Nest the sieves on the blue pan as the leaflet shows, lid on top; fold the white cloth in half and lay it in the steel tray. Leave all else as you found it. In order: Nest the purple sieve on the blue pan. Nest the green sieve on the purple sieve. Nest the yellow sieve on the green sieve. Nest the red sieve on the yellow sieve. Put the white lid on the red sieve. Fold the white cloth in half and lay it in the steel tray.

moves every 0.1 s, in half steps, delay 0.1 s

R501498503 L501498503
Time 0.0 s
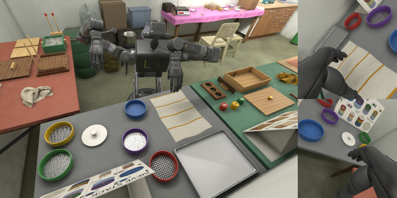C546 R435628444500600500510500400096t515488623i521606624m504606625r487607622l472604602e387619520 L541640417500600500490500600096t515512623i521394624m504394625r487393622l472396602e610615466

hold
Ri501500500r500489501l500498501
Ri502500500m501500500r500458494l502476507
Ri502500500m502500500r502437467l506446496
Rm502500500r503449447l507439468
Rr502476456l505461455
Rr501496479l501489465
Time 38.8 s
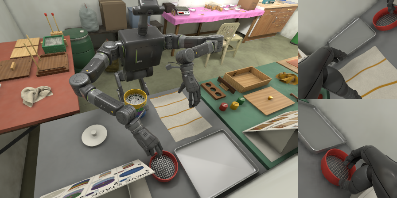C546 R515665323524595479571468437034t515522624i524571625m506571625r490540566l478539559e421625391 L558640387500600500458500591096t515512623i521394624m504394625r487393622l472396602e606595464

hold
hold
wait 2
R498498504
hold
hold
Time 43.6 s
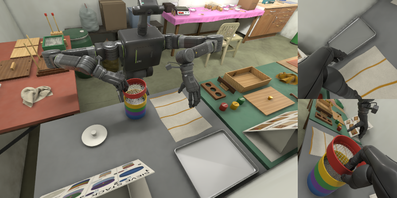C546 R472638398531595499595469495000t514536624i523549625m506553625r490542556l478542551e370617436 L558640387500600500458500591096t515512623i521394624m504394625r487393622l472396602e606596464

R504500502498500504500
R505502498499500508500t505517494i500499499r500501500
R506506496497500512500
R507512494496500514500
R506520496497500512500
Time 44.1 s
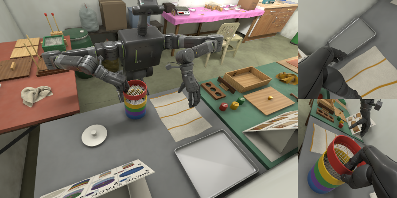C546 R473640397525597498597475496000t514536624i523550625m506553625r490543556l478542551e371617433 L558640387500600500458500591096t515512623i521394624m504394625r487393622l472396602e606596464

R505524498499500508500
R502526501499500506500
R501524503
R501518503
R501510503
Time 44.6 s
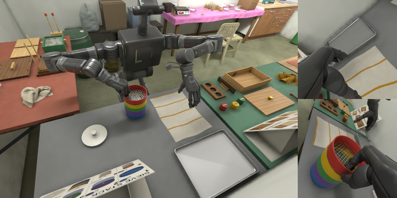C546 R473646396519598497598481496000t514536624i523550625m506553625r490543556l478542551e373618430 L558640387500600500458500591096t515512623i521394624m504394625r487393622l472396602e606596464

R501504503
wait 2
R501500503t503509498i500499500m500497499
R501498503t500501500i500501500m500499500
Rt500499500m500501500
R501498503t500498500i500502501m500502500
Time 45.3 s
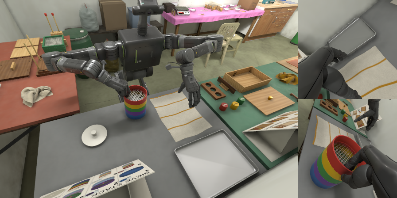C546 R473647396519598497598481496002t514535625i524550626m507553625r490543556l478542551e373618430 L558640387500600500458500591096t515512623i521394624m504394625r487393622l472396602e606596464

Ri501506502m500503500
Rt501498499i501506501m500504500
Rt501493499i501514500m500509500r500499502l501498502
Rt501488500i500521498m500513500r500498506l500499503
Rt500489500i501526496m500513500r500499505l501498505
